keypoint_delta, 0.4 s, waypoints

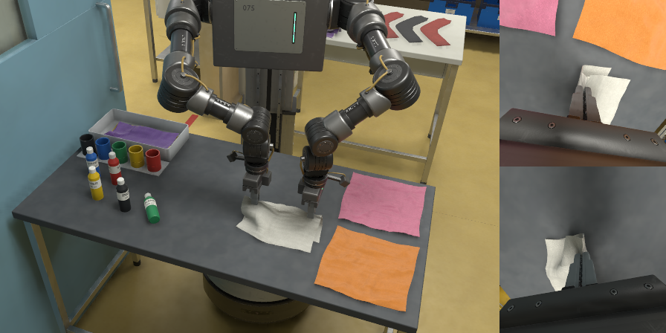R 31 1078 1246, 0 100 0, 32 0 95, 2. L 200 1079 1187, 0 100 0, -32 0 -95, 2. Base. Camera 1142, 1 61 80, 100 -1 0

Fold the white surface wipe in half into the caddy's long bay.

R507524520502500505499500496 L508524520498500496501500505 B500500500
